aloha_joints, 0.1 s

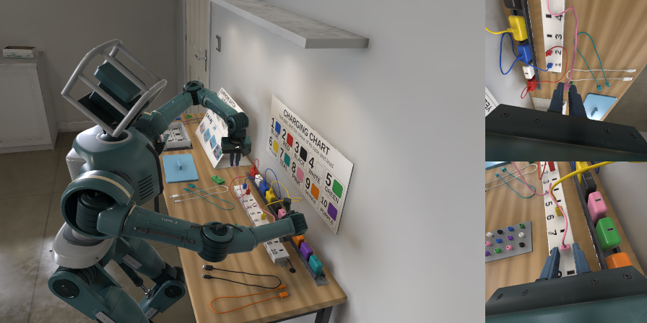R joints 78 6 -92 45 -52 68 -84, 542 67 44, -24 66 -72, 94 34 0, 26. L joints 120 61 -114 119 -83 99 -24, 383 313 180, -3 26 -97, -98 -21 -3, 11. Torso joints 305. Base. Camera 403 -983 910, 1 87 -49, 100 3 6
[2.101, 1.063, -1.990, 2.071, -1.456, 1.726, -0.418, 0.10, 1.353, 0.106, -1.605, 0.783, -0.901, 1.195, -1.458, 0.23, 0.305, 0.000, 0.000, 0.000]

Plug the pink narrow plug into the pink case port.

[2.076, 1.021, -1.978, 2.031, -1.445, 1.693, -0.404, 0.00, 1.381, 0.125, -1.603, 0.802, -0.901, 1.227, -1.453, 0.23, 0.306, 0.000, 0.000, 0.000]
